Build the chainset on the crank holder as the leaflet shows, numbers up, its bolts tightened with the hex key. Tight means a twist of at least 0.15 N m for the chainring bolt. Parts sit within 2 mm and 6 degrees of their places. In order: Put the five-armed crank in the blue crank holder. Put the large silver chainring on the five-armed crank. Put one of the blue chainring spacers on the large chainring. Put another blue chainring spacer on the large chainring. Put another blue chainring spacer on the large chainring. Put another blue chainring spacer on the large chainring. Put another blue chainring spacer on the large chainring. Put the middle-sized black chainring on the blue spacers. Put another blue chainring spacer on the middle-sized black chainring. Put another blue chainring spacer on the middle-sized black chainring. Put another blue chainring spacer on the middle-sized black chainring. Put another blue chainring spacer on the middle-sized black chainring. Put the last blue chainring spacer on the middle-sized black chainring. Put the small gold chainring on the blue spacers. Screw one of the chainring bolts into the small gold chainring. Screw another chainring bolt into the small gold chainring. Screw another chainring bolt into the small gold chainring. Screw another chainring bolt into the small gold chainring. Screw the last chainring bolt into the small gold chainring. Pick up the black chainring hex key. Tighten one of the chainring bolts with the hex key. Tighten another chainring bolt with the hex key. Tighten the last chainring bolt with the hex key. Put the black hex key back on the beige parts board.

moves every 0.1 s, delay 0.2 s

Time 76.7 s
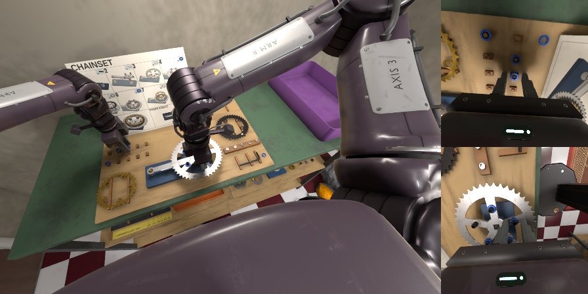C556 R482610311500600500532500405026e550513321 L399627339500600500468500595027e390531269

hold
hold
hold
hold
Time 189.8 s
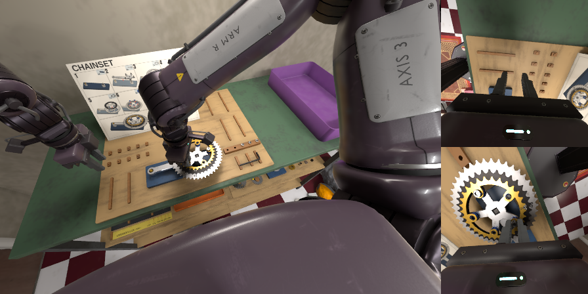C556 R468610312500600500480500402012e534499311 L400604308500600500467500594030e376519240

R501500499500556500500
R501500499500556500500e502514509
R501500499500557500500
R501500499500557500500
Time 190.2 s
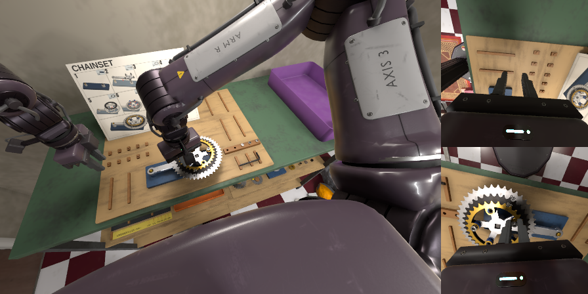C556 R468610312500600500408501462012e536507317 L400604307500600500467500594030e376519239

R501500499500556500500e501513508
R501500499500556500500
R501500499500556500500
R501500499500556500500e501512506
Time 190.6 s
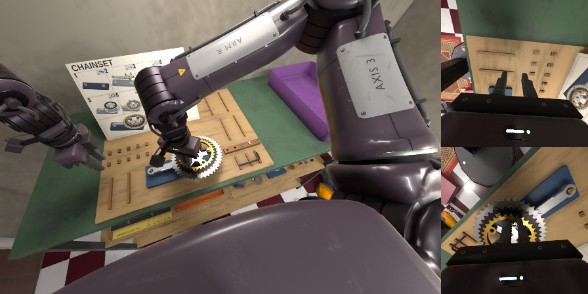C556 R468610312501600500407501537012e536511320 L400604307500600500467500595030e376519239

R501500499500556500500e499502501
R501500499500556500500e499502501
R501500499500556500500e499499499
R501500499500557500500e500501500
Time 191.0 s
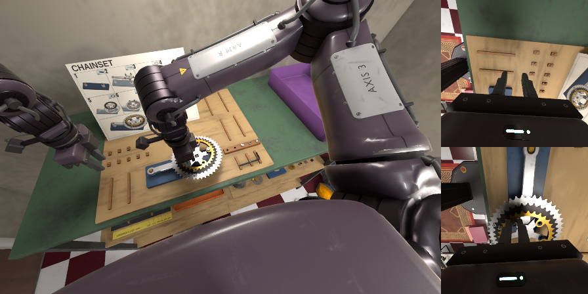C556 R468610312501600500468501595012e537515322 L400604307500600500467500595030e376519239

R501500499501557500500
R501500499500552500500
R501500499500532501500e501506503
hold
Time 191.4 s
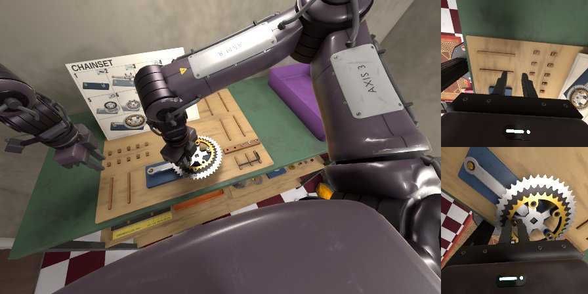C556 R468610312501600500553500585012e537517323 L400604307500600500467500594030e376519239

hold
R501500499500500500500
hold
R501500499500500500510
R501500499500500500509
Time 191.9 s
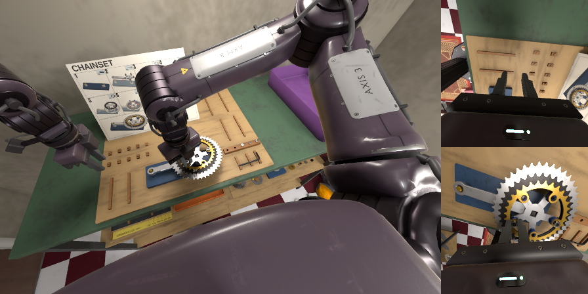C556 R468610312500600500574500567012e538518323 L400604307500600500467500595030e376519239

hold
hold
R501498500
R501492500
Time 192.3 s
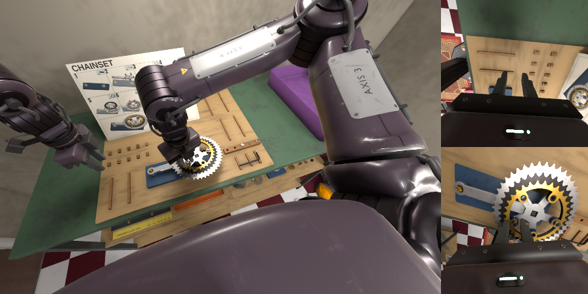C556 R468610312500600500574500567022e538518323 L400604307500600500467500594030e376519239

R502487500500499500500e502489495
R504486500500496500500e504482492
R508488502500490500503e507485494
R518493508500476500500e516489497
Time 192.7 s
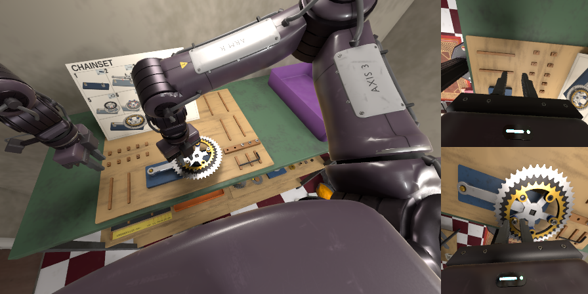C556 R468606312500600500573500568021e538515322 L400604307500600500467500594030e376519239

R527497514500462500500e524491498
R532499517500454500500e529492497
R535500518500451500500e530491495
R535499518500449500500e530491493
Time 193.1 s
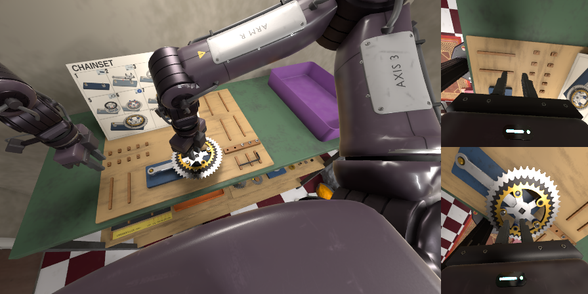C556 R479604318500600500528500596021e549509320 L400604307500600500467500595030e376519239

R535499518500448500500e528492492
R535500518500449500500e527493491
R535499518500449500500e525494490
R535499518500449500500e523495489
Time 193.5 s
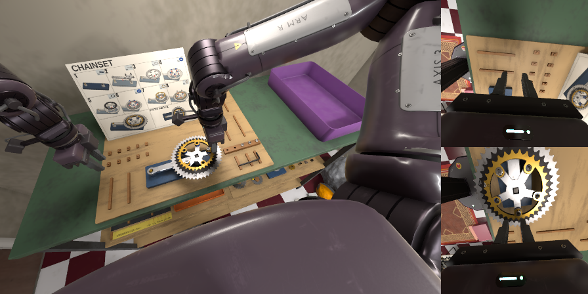C556 R492604325500600500461500592024e560506317 L400604307500600500467500595030e376519239

R534500518500448500500e521495489
R534504518501448500500e519497491
R534510518501450500500e517502495
R531524516501454500500e518519505
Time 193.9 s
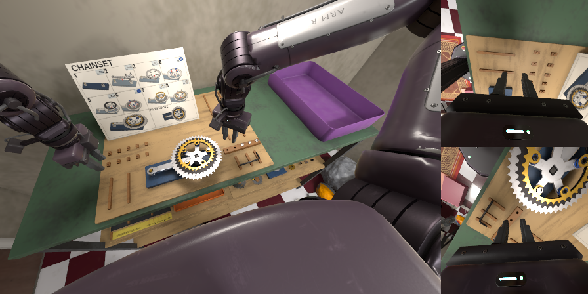C556 R507604333500600499407500536024e571503312 L400604307500600500467500595030e376519239

R526534514501461500500e518535513
R518530508500475499500e513532513
R508518504500488500500e506522509
R502507500e501511505
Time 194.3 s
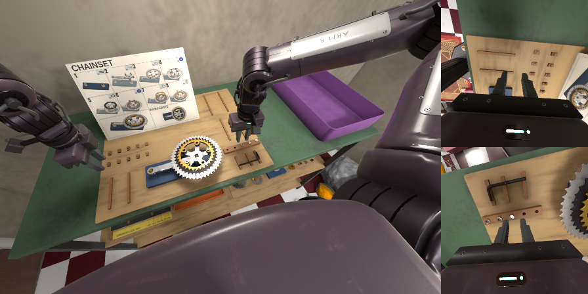C556 R520616340500600500404500474024e580511312 L400604307500600500467500594030e375519239

R501501498
hold
hold
hold
